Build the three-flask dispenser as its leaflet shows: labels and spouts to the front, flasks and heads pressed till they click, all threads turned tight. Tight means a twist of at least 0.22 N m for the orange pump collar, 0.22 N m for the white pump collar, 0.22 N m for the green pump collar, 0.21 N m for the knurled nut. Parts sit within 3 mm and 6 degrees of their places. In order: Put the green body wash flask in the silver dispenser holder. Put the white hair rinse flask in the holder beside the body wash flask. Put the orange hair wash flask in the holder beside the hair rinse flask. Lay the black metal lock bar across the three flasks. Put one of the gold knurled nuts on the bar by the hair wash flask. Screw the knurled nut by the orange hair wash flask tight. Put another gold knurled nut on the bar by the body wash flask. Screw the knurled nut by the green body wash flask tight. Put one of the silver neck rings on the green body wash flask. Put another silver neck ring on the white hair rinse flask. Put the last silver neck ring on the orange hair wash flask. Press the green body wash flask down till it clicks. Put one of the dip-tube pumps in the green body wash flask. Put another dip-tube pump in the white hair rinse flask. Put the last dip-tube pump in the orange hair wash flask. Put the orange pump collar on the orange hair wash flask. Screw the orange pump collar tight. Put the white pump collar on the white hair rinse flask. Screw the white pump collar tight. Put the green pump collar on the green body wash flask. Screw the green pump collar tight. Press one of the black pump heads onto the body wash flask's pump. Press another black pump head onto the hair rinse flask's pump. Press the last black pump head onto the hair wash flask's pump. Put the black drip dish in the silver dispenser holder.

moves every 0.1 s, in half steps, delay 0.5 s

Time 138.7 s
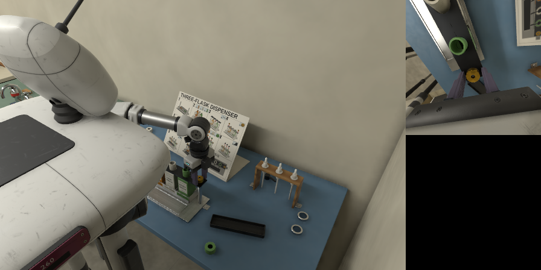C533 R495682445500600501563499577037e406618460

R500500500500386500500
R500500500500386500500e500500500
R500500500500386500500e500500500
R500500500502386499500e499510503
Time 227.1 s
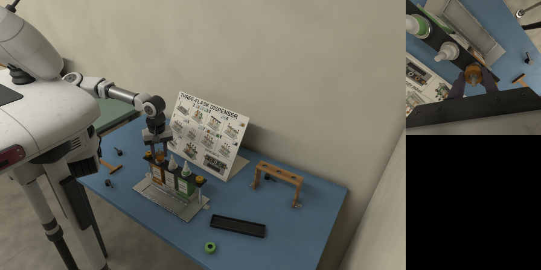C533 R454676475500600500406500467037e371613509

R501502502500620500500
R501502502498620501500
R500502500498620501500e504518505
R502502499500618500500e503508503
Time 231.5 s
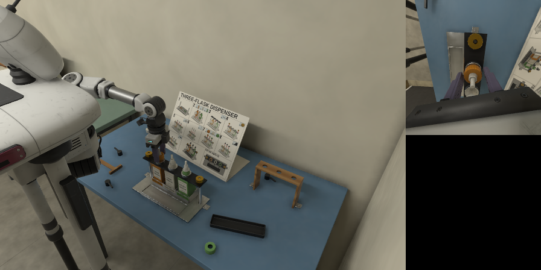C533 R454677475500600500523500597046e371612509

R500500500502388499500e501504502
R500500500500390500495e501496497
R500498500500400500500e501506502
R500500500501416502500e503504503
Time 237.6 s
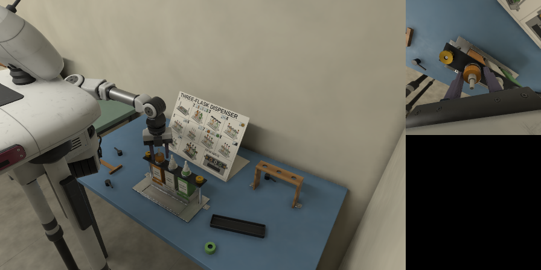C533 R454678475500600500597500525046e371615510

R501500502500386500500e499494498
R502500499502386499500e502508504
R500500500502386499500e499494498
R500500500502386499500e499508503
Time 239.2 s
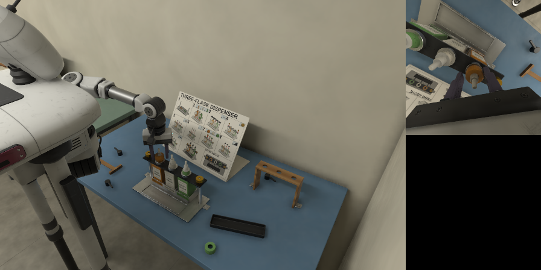C533 R454678475500600500401500488046e371612508

hold
R500500500500510500500
R500500500500522500500
R500500500500548500500
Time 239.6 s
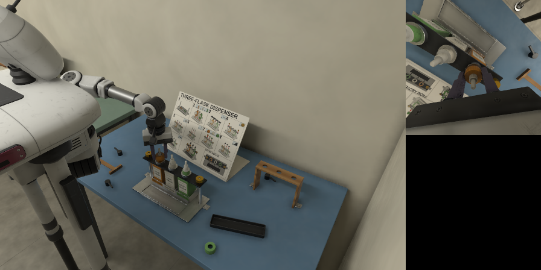C533 R454678475500600500402500478037e371611508

R502500499500572500500
R502500499498594501500e506548519
R502500499498606501500
R504500500497612499500
R502502499499614498500
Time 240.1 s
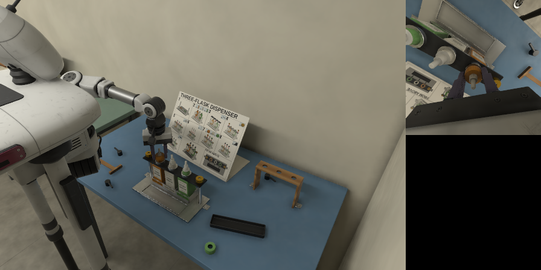C533 R454678475500600500401500485037e371611508

R502502499497614499500
R502502499499614498500
R502502499497614499505e511554510
R502502499497614499500e501530506
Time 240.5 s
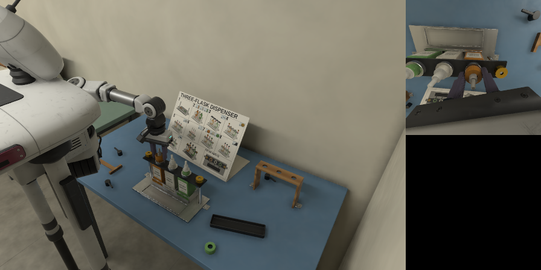C533 R454678475499600500410499544037e372620511

R502502499497614499500e498508501
R500502500498614501500
R500502500498614501500e502500499
R500502500498614501500e500502500
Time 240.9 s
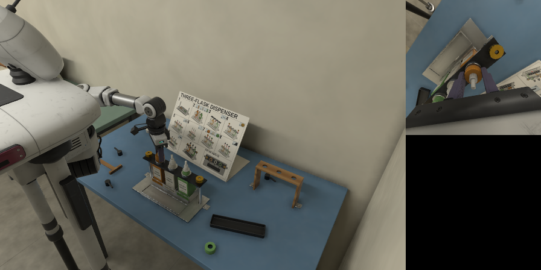C533 R454678475499600500460499592037e374628514

R500502500498614501500e499492498
R500502500500614500500e497496499
R500502500500614500500
R500502500500614500500e502500499
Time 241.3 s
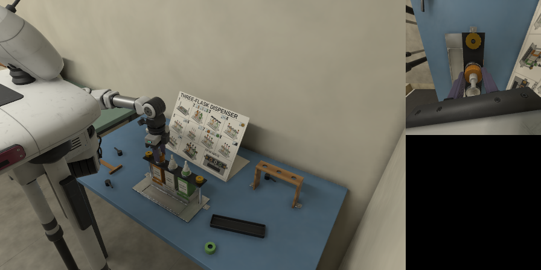C533 R454678475500600500547500588036e374633515

R502502499498614501500e498496501
R502502499498614501500e503502501
R500502500500614500500e500500500
R500502500499614498500
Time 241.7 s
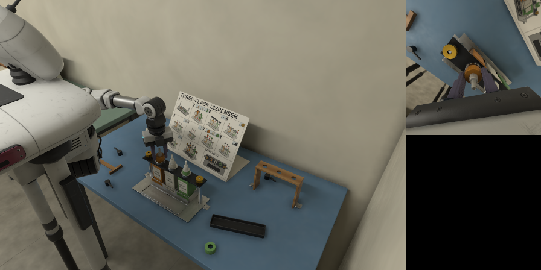C533 R454678475500600500596500527036e374632514

R500502500499614498500e497498497
R502502499500612500500e500496500
R502502499500600500500
R502502499500582500510
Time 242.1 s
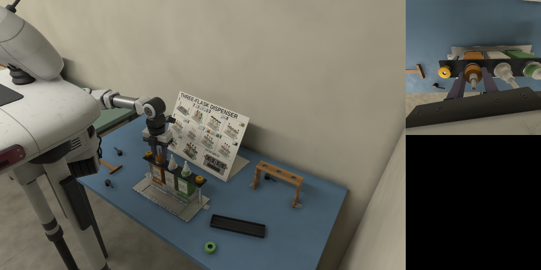C533 R454678475500600500587500450036e374632515

R503502501499542498509
R503502501499500498500
R500500500499456498500
R500500500500428500500
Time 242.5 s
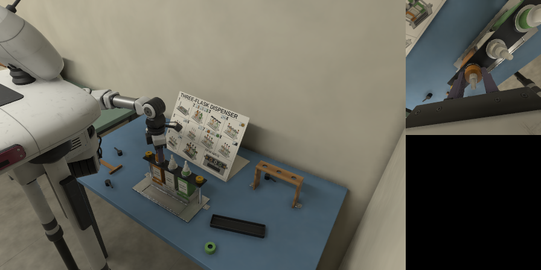C533 R454678475500600500525500403036e374632514

R500500500502404499500e490458492
R500500500502392499500
R500500500500386500500
R500500500500384500500
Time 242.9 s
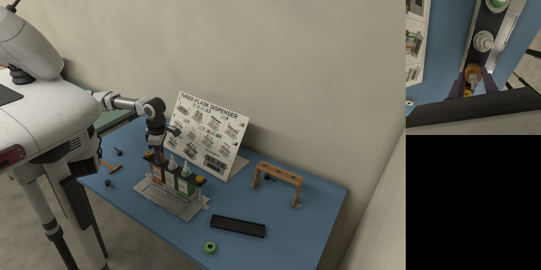C533 R454678475500600500490500401037e375635515

R500500500500384500500
R499500498502384499500
R500500500502384499500
R498500501500384500500
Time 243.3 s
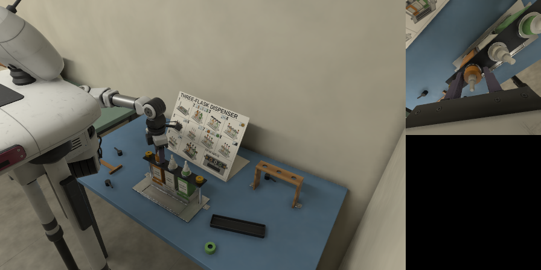C533 R454678475500600500551500414045e373628513

R500500500500384500500e496484495
R500500500502384499500
R500500500502384499500e498502501
R500500500502384499500e499496498
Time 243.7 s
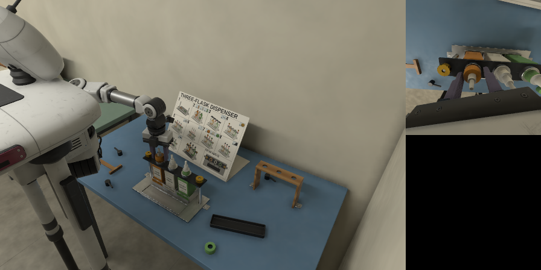C533 R454678475500600500595500468045e372619511

R500500500499384498500e501512502
R501500502500384500500e497492497
R500500500500384500500e499506503
R500500500502384499500e499496498
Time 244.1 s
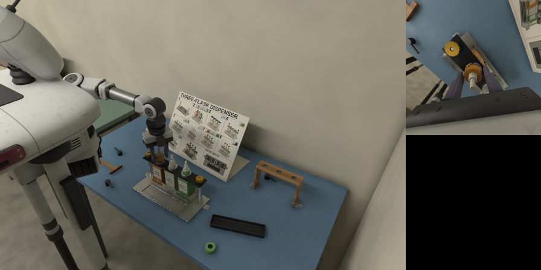C533 R454678475500600500588500547045e371613509

R500500500502384499500e501508502
R500500500502384499500e499496498
R500500500500384500500e503510503
R500500500500384500500e501494497
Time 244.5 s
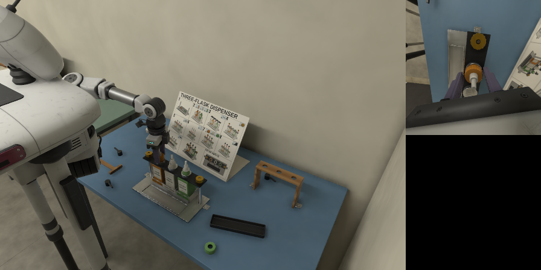C533 R454678475500600500516500599045e371613509

R500500500500384500500e501506502
R500500500503386501495e500494500
R500500500502398499500e501504502
R500500500500416500500e501506502
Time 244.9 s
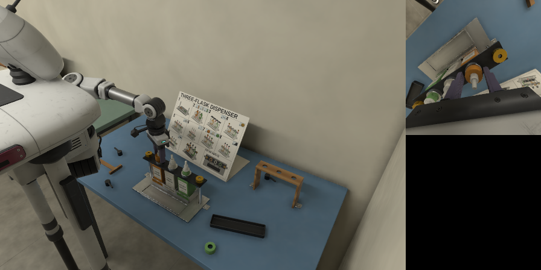C533 R454678475500600500439500579045e371613509

R500500500500450500500
R500500500500480500495
hold
R500500500500500500495
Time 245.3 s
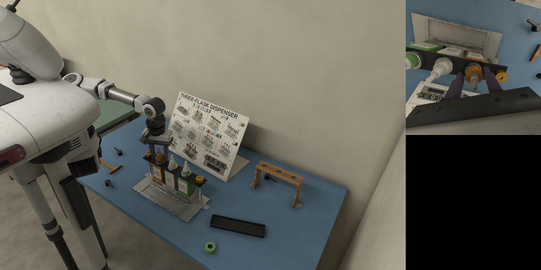C533 R454678475500600500400500510045e371613509

hold
hold
R500500500500510500500
R500500500500522500500
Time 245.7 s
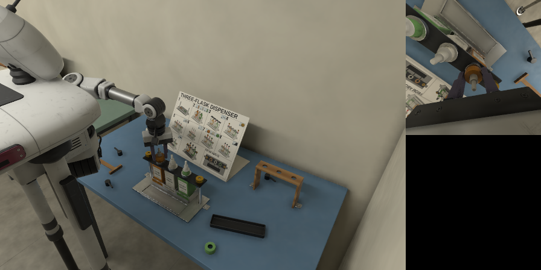C533 R454678475500600500404500470038e371613509

R500500500500548500500e504528509
R500500500500572500500
R502500499500594500500
R502500499498608501500
R502500499497614499500
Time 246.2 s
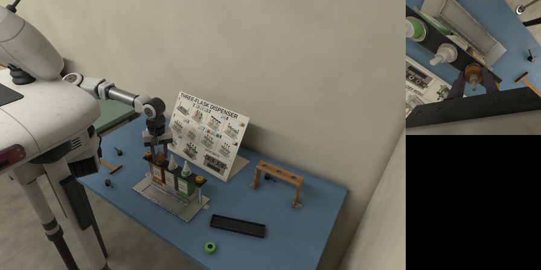C533 R454678475500600500404500472037e371613509

R500500500497616499500e506554513
R504500500499616498500
R504500500499618498500
R502500499497618499500e504526505
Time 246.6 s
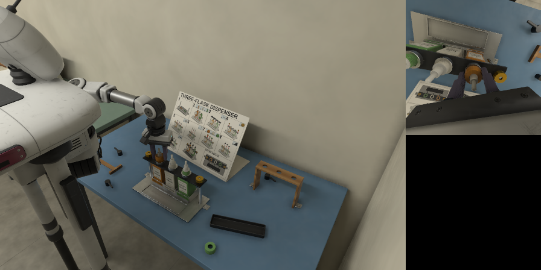C533 R454678475499600501404499527037e372619511

R502500499497616499500e503510501
R502500499497616499500
R501500497498616501500e500498500
R501500497498616501500e500496500
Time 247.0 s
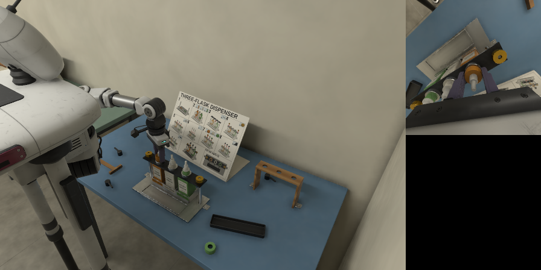C533 R454678475499600501454499589037e373629514

R503500497497616499500e502500499
R504500498497618499500e499496498
R502500499498618501500
R502500499498616501500e503504501
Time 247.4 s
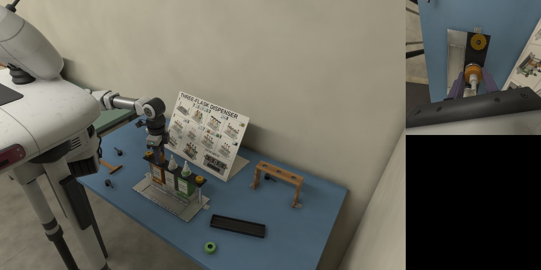C533 R454679475500600500534500594037e374633515

R502500499498616501500e501504502
R502500499498616501500e500496500
R502500499498616501500e499490498
R504500498498616501500
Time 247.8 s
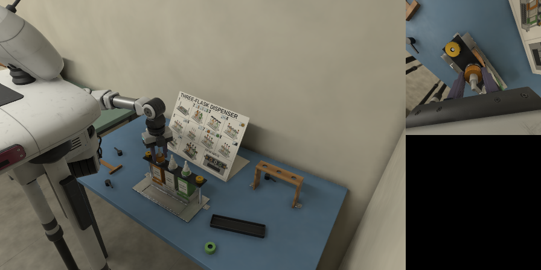C533 R454679475500600500592500539037e374632514

R504500498497616499500e500500500
R502500499497618499500e496498500
R500500500500490500500e498502501
hold
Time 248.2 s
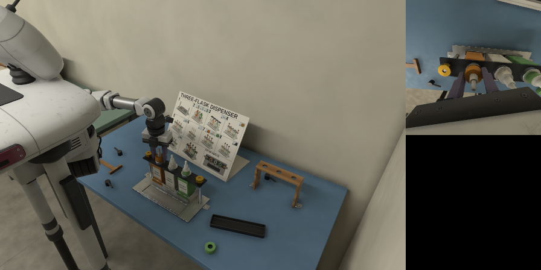C533 R453679475500600500592500460037e374633515

hold
hold
hold
R499500498500510500504
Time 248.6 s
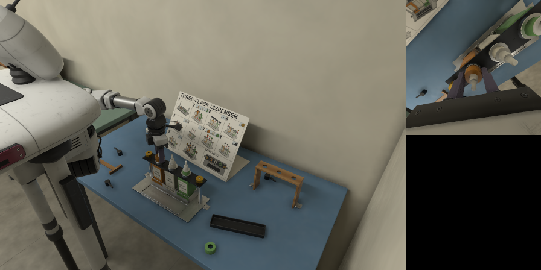C533 R454679475500600500539500408038e374632515

R500500500500518500500
R500500500
hold
hold
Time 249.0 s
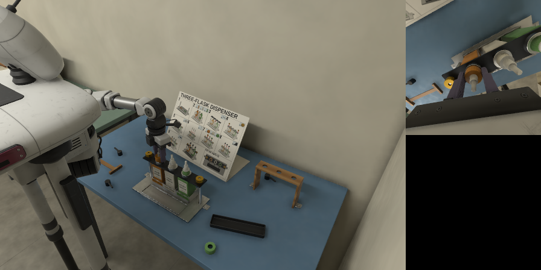C533 R454679475499600500564501423037e375634515

hold
hold
R499500498498514501500e497486497
R499500498498526501500e493472494
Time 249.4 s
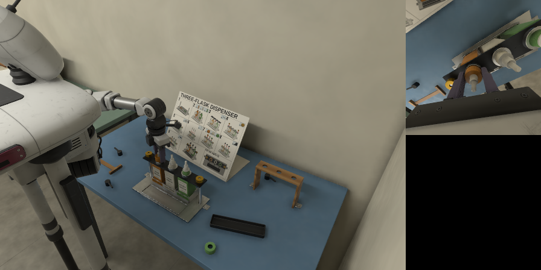C533 R454679475499600501558501419037e375634515

R499500498498530501500
R500500500498526501500
R500500500500516500500
R500500500500508500500
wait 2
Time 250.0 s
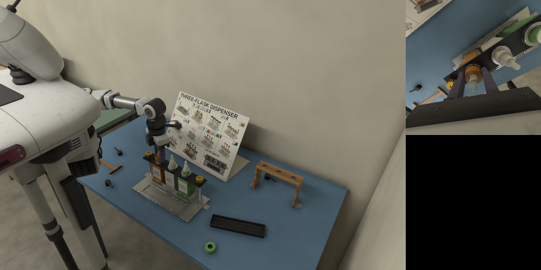C533 R454679475499600501552501414037e374631514

R500500500500514500500
R500500500500526500500
R500500500500522500500
hold
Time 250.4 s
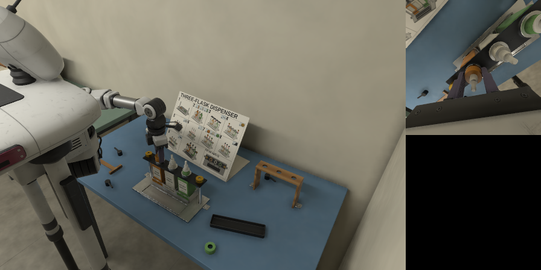C533 R454679475499600500542501409037e374631514

hold
R500500500500510500500
R500500500500518500500
R500500500500520500500
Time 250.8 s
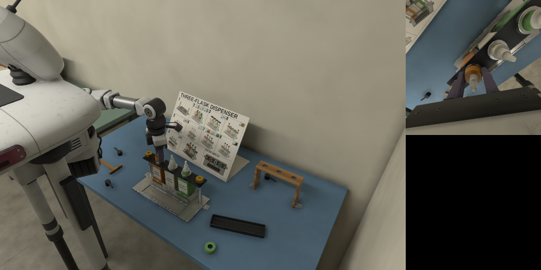C533 R454679475499600500534501406037e374632514

R502500499500516500500
R502500499501512502500
R500500500501506502504
hold
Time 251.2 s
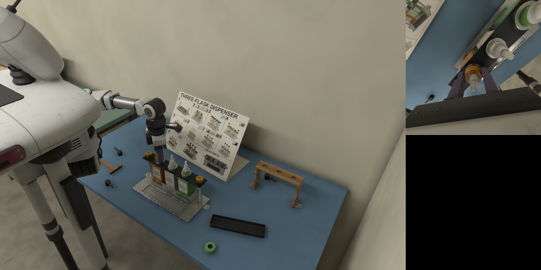C533 R454679475499600500529500404037e374633515

R500500500500502500500
hold
hold
hold
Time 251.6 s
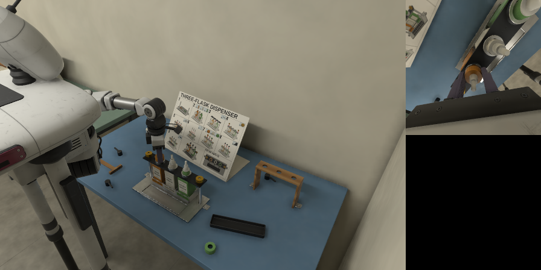C533 R454679475499600500519501402036e375634515

R500500500500510500500
R500500500500518500500
R500500500500522500500
R500500500500520500500
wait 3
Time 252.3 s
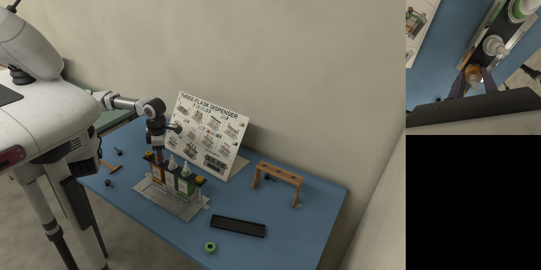C533 R454679475499600500517500401036e375634515

R500500500500504500511
hold
hold
hold
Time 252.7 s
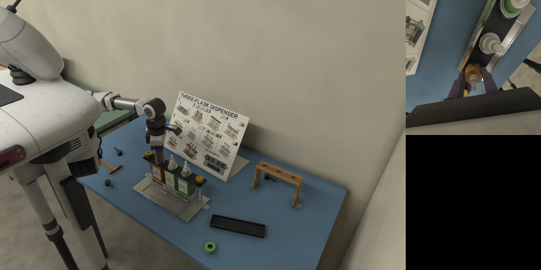C533 R454679475499600500507500400036e375636515

hold
hold
hold
hold
R500472500
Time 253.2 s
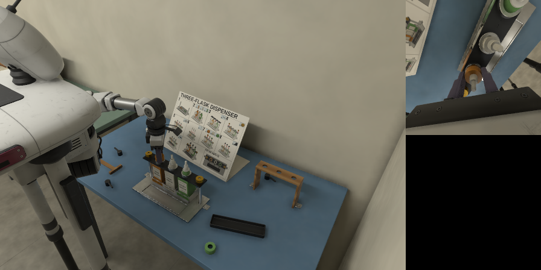C533 R454679475499600500505500400042e375636515

R500444500e504456494
R500412500e495414485
R499398503500496500500e491410480
R495400518500484500500e484430479
R490422537500468500500e473456479
